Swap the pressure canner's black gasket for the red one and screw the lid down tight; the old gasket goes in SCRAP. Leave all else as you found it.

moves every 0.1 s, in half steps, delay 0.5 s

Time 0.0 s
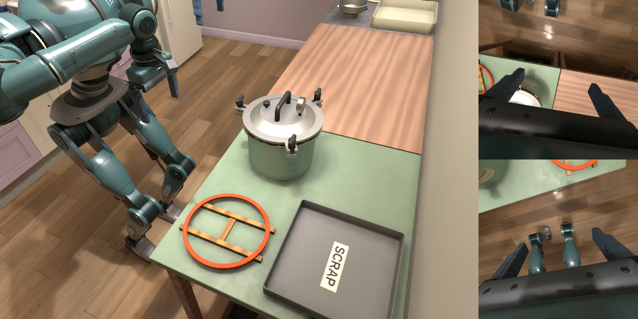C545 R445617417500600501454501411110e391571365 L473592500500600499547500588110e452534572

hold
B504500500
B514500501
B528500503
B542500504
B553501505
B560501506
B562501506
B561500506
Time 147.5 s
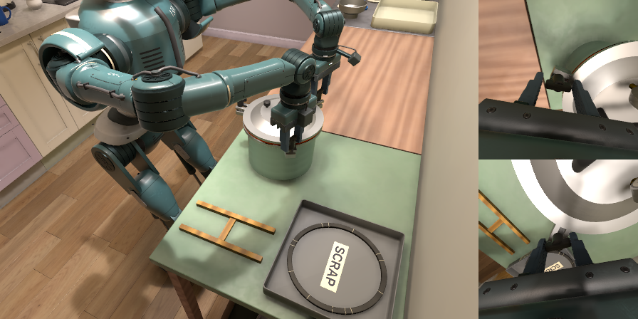C545 R527639402500600500574500567039e465574360 L553637454500600499428500431050e530575526

L470440496500466500500e492466504
L444448493500438500500e490466507
L426470492500416502500e492474506
L418490492500404502500e492476506
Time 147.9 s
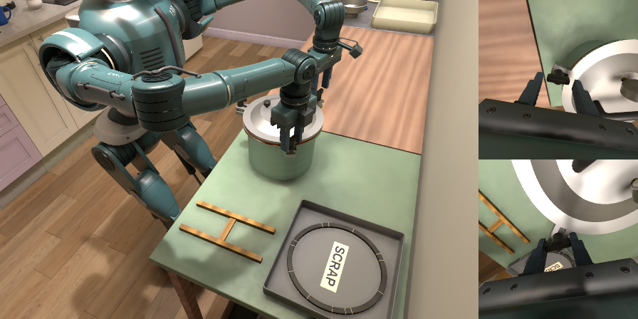C545 R527639402500600500574500567039e465574360 L553628454500600499428500431050e530572526

L416500492500398502500e492476502
L414500492500396502500e492474496
L412500489500396500500e492474492
L414498492502398500500e493470486
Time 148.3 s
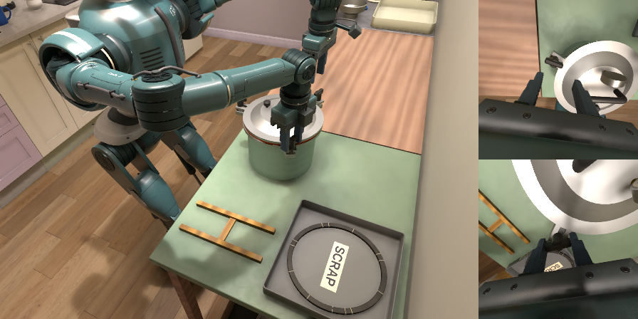C545 R527639402500600500574500567039e465574360 L545618453501600499453500412050e528565527

L414498492500398502500e489466479
L414498490500398502500e487462477
L414500492500398502500e485460473
L416504490500400502500e484458467
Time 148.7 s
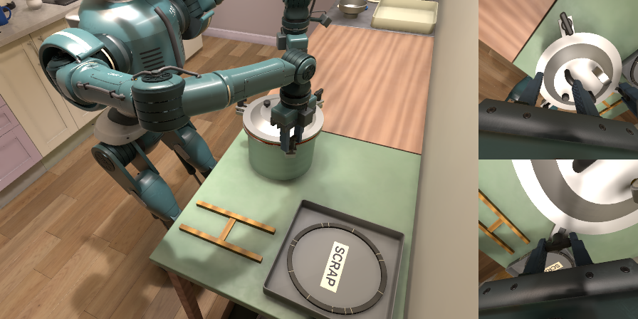C545 R527639402500600500574500568039e465574360 L526618451500600499525499403050e526560527

L428522492500414502500e488468465
L446540495500434502500
L472544497500464500500
L490536499500488500500
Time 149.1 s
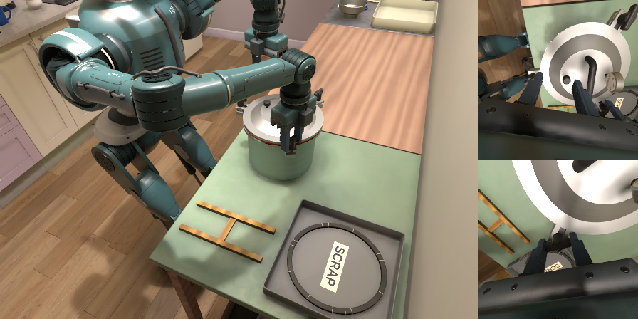C545 R527639402500600500574500568039e465574360 L508618450501600500584499446050e523551522

L500520500
hold
hold
L500500502
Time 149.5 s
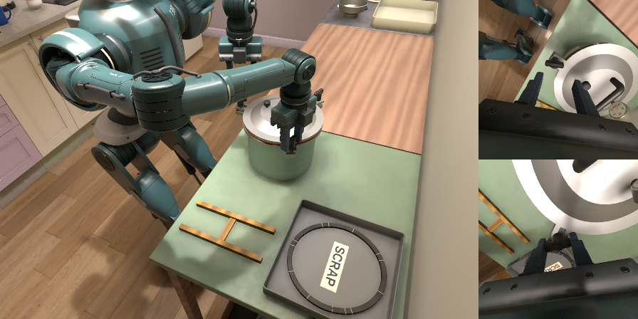C545 R527639402500600500574500568039e465574360 L494623448500600500600500499050e522547515

L500508508
L499518514500502500500
L501534514500504500500
L501544510
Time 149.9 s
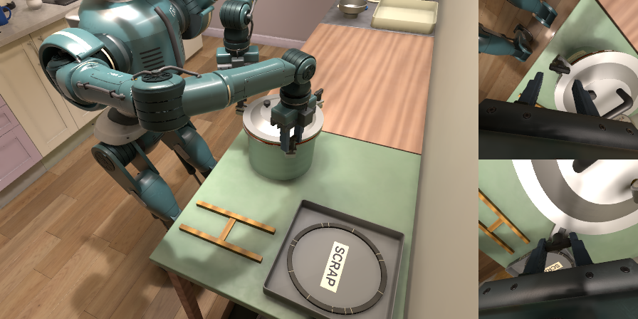C545 R527639402500600500574500568039e465574360 L494627448500600500600500501050e522548514

L500540506e507512490
L500530504e503506490
L500516500
L500506500
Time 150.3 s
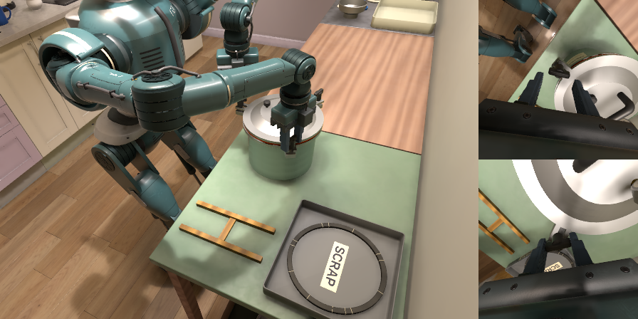C545 R527639402500600500574500568039e465574360 L494631450500600500600500500050e523550515

hold
L500500500500500500478
hold
hold
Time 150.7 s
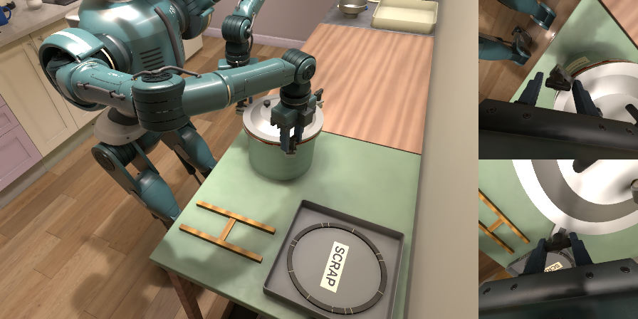C545 R527639402500600500574500568039e465574360 L494638451500600500600500499050e524552513

hold
hold
hold
L502500500500512500500
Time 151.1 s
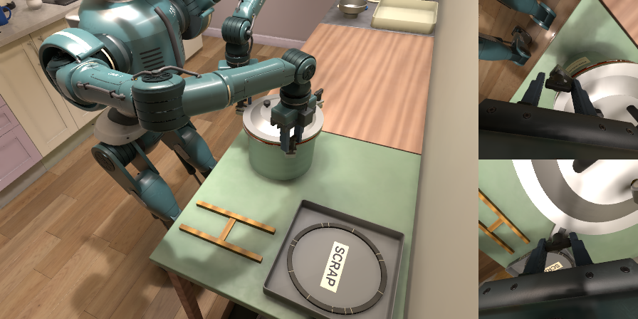C545 R527639402500600500574500568039e465574360 L494638451500600500600500499039e525552513

L502500500500524500500
L500500500500536500500
L500500498500542500500
R500500500500500500500 L500500500500490500500
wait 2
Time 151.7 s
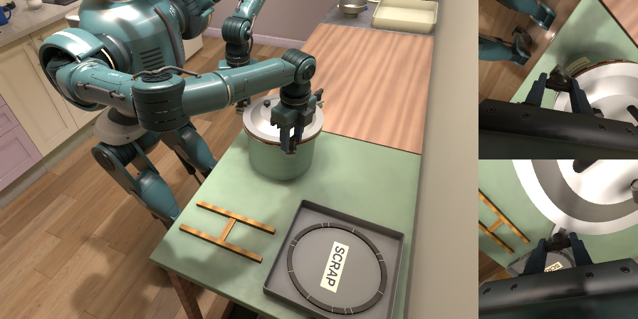C545 R527639402500600500574500567039e465574360 L494638451500600500600500496039e525553513

hold
hold
R500500500500502500515 L500500500500494500515
hold
